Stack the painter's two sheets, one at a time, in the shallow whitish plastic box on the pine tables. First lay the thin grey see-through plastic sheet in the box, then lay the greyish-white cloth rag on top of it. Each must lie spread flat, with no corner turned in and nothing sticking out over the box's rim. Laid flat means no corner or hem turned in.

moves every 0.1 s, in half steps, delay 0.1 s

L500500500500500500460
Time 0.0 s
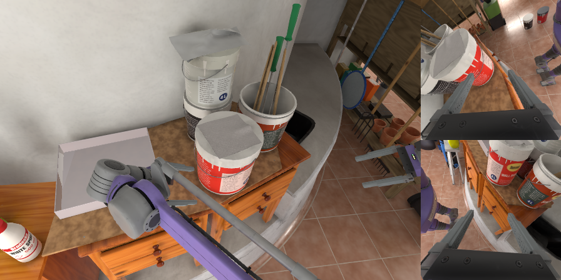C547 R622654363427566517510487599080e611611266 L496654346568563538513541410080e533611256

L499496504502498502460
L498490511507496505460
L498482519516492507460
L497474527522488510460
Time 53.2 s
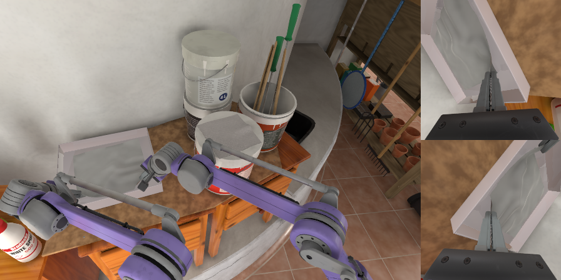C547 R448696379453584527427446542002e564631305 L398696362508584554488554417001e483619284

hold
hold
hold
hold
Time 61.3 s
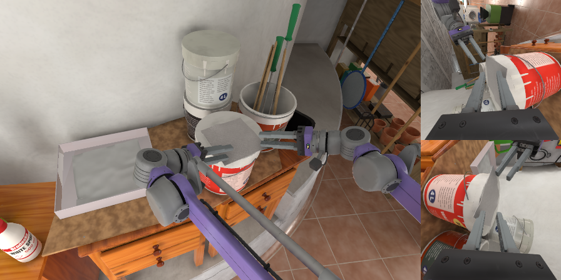C547 R547641381412534534468406513026e617601259 L520641366578534552472594481025e534601253

R540512484504500507500 L482512463505500493500
R529522490505500515500 L483524475507500486500
R519530494508500521500 L485530487511502482500
R514528497508500519500 L489528494511502484500
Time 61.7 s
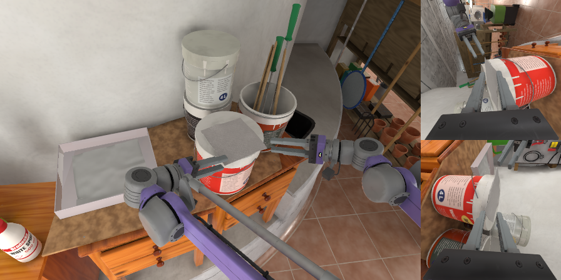C547 R554644378410526535476403510026e615601256 L517644359580526554479597485025e536601253

R510520498505500513500 L491520496508500488500
R504510497
L500502498502500498500
hold
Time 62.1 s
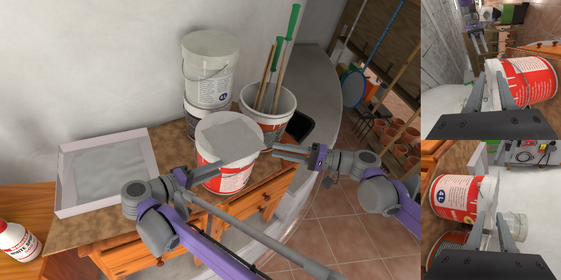C547 R556647378408517536484402507026e615601258 L515647358582517554486598490025e533601257

R500500500
hold
L502500500500494500500
R498502500 L502502502500486500500
R496502501 L502500502500478500500
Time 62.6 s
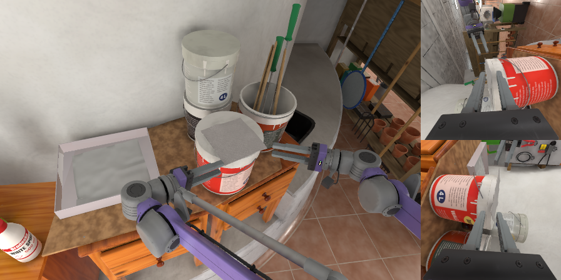C547 R556647378408518536484402507026e615601258 L515647358581517556486599490025e533601256

R495500503 L502500502500470500500
R495500503 L504500501500464500500
R494500501 L504502501500462500500
R494500501 L504502499500460500500
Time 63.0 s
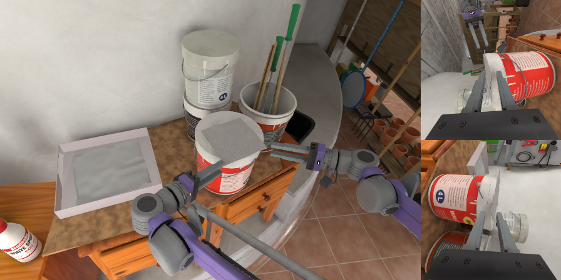C547 R555648378408518536484402507026e615601259 L516648359568517571489599487025e542602247

R495500503 L502500500500460500500
R496502503 L502500500500464500500
R495502503 L500502502500470500500
R487502505 L504502509500478500500
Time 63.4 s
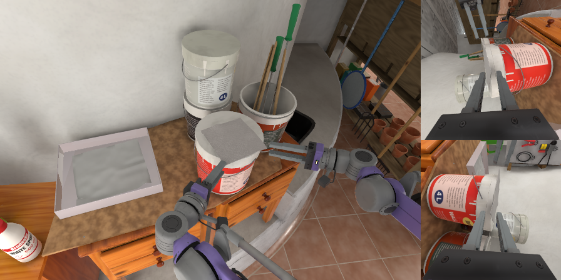C547 R554648378408518536484402507026e615601260 L516648359546517587492598484025e554608231

R481500508 L508500519500488500500
R479500508 L509500525
R479500508 L509500525500498500500
L507502515
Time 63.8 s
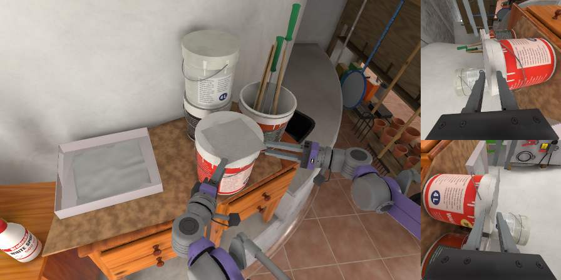C547 R550648380408518536484402507026e615601261 L518648362537517591494598484025e553610224

R496500501
hold
hold
R500500500500500500474 L498498500500500500474
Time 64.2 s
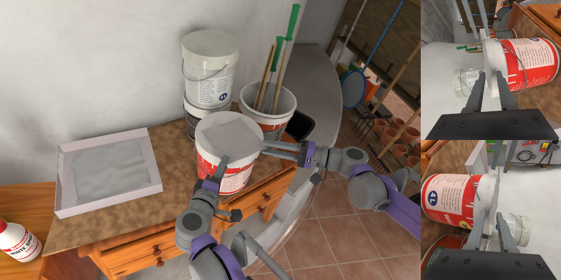C547 R549648380408518536484402507026e616601262 L519648364536517592494598484025e552610224

hold
R500500500 L500500500
hold
hold
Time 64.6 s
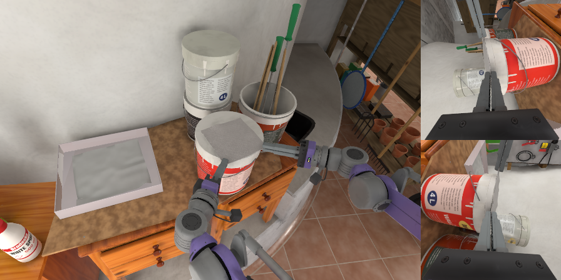C547 R548648380408517536484402507002e616601262 L519648364536517592494598484002e552610224

hold
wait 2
R500486500500502498500 L500484500498500500500
R500468502499504496500 L498466500496500503500
R498448500497504495500 L496448499496500503500
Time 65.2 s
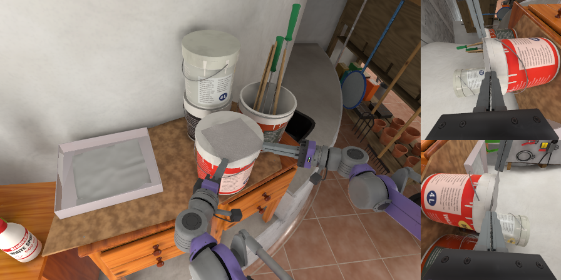C547 R548647381409518536484402507002e616601261 L518647364536518592494598483002e552610223

R494436501497506495500 L492436500496500503500
R482432504496506493500 L480430504495498503500
R469434506494506491500 L469432508494498501500
R451446510490504490500 L450444514494496501500
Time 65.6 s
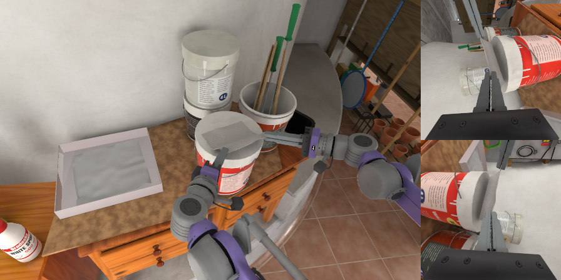C547 R547634381411523539479403510002e617601255 L516634364535522591492597479002e554611223

R433460513487502488500 L431458520496494503500
R420480516487500488500 L415478523496494503500
R411494516489500488500 L407494527496494503500
R408504519492502489500 L404502528496496503500
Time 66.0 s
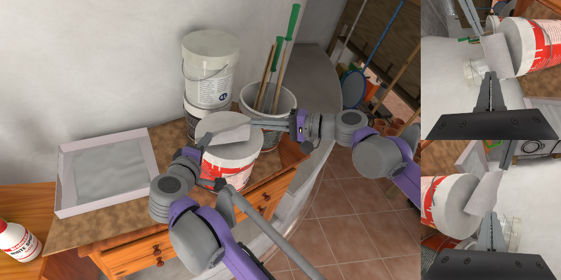C547 R534625383414534538471406519002e619601260 L503625368532526591491597476002e552607233

R406506519494502489500 L403504526496498503500
R406506519496502491500 L403506526496498503500
R406506519498504492500 L404506528
R406506519499506494500 L406506527496500501500
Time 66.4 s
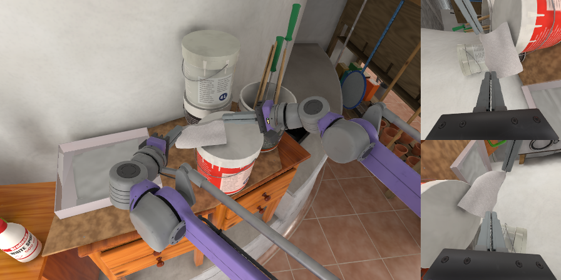C547 R514626388418543537464410524002e615601273 L482625373530529591490596473002e543602249

R406504519501506496500 L405506525496502501500
R406504519504508499500 L405504525496504501500
R406504519504508501500 L405506525496504501500
R406504521505508503500 L407506527498504500500
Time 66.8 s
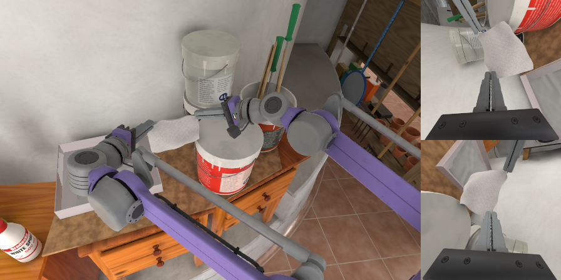C547 R493627392421545542462411525002e606603284 L462626379531531590489595471002e527601262

R408506521507508503500 L409508526498504500500
R410510520507508505500 L411512526498504500500
R413516522507506505500 L413518526498504500500
R419522522505506505500 L417524525498504500500
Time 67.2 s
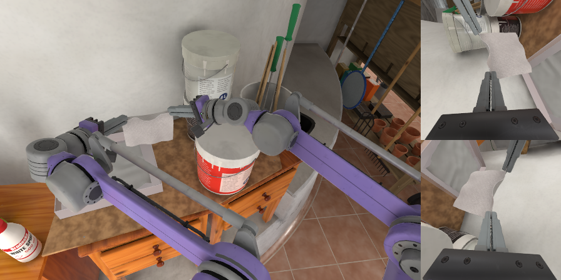C547 R473629396423542548466409523002e595607293 L442628385534533588488594469002e509605274

R423528524505506505500 L424530526498504500500
R427534523505506505500 L428536527498504500500
R433538522503506504500 L433540524498502500500
R439540522503506504500 L437542523498500500500
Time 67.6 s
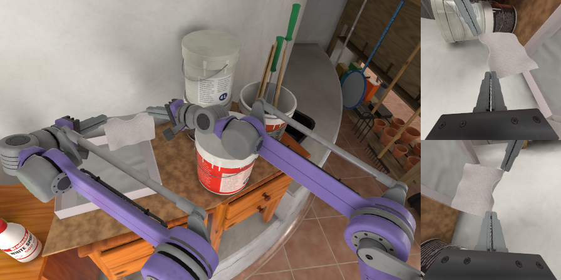C547 R456635401423537553470407521002e583615300 L426634390537534586486594468002e492614283

R443544522503506504500 L444544524498500500500
R447546521 L447546523498500500500
R451548522500504502500 L451550522
R453550522500506502500 L453550522498498500500
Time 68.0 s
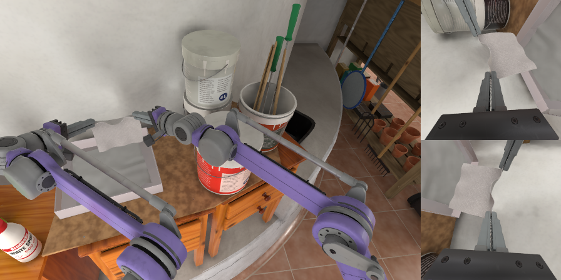C547 R444644406425534556473406521002e572624306 L413644395538536585486593467002e479625289

R453550520502506502500 L453550522
R453548520502504502500 L453550522498498502500
R455546521502504502500 L455548519
R465538517500504502500 L465538517
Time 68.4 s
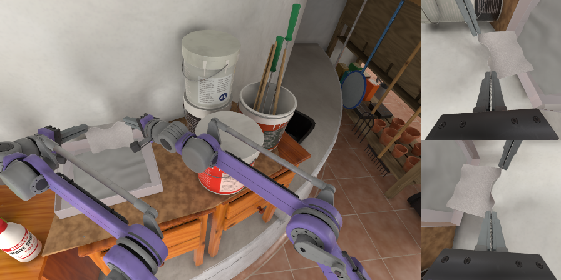C547 R434655410426533559475405521002e562636310 L403655400537537585486593466002e469637293

R476528511500502502500 L474528511498500500500
R489514504 L487514505
R496504501
hold
